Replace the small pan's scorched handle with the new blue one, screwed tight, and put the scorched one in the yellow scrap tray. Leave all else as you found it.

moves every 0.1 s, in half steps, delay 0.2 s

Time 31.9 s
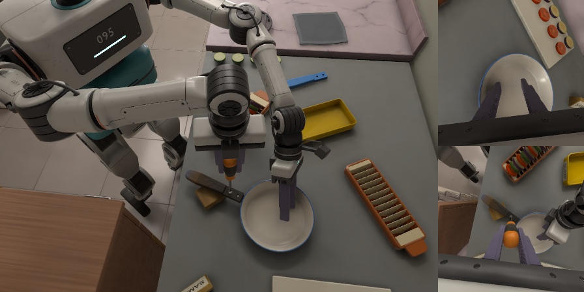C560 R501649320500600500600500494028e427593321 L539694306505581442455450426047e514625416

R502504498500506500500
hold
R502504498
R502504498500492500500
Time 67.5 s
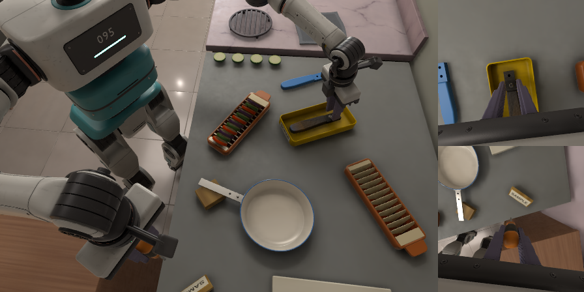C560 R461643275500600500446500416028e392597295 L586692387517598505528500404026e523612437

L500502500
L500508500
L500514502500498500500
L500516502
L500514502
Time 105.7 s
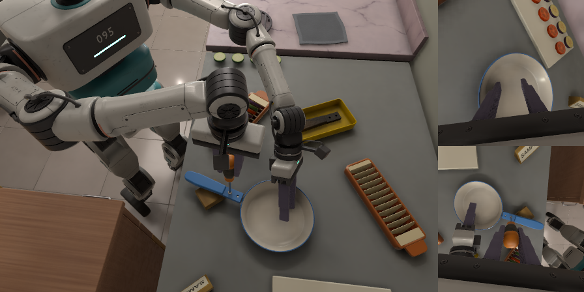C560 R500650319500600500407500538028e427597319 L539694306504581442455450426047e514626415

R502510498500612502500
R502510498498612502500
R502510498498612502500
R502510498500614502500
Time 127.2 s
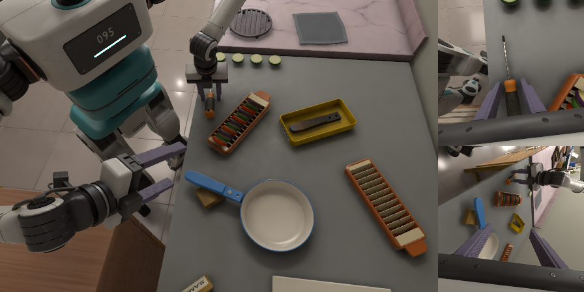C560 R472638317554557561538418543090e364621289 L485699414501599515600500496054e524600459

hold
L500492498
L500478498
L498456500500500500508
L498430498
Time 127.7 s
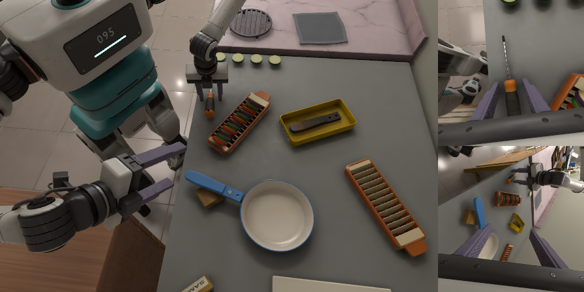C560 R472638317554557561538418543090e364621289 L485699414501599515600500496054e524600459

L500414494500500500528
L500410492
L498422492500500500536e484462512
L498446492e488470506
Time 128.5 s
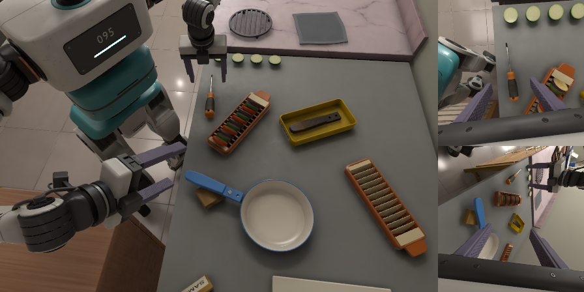C560 R472638317554557561538418543090e364621289 L485672412501599514600500496090e519588466

hold
hold
R498498500
hold
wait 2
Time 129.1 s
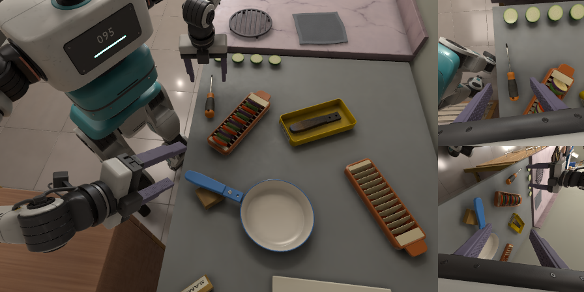C560 R472638317554557561538418543090e364621289 L485672412501599515600500496090e519588466

hold
hold
hold
hold
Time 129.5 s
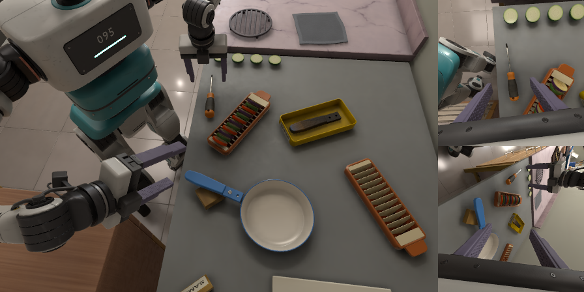C560 R471638317554557561538418543090e364621289 L485672412501599515600500496090e519588466

hold
hold
hold
hold
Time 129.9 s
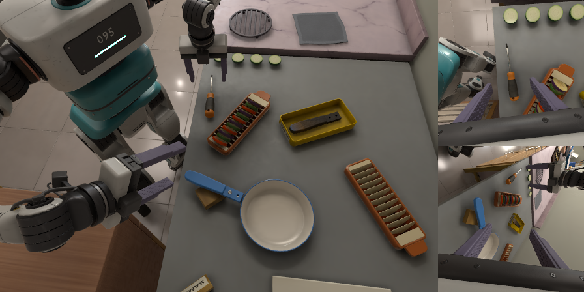C560 R471638317554557561538418543090e364621289 L485672412501599515600500496090e519588466

done
